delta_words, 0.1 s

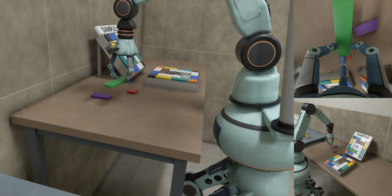R -74 235 829, 0 100 0, -48 0 88, 34, tips 0 -25 146, 24 15 146, -19 11 145. Base. Camera 328, 2 36 93, 100 -6 0

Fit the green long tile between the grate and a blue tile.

R right 44 up 2 away 42 ccw 3 close 15t500517493i479484489m516491492 B500500500
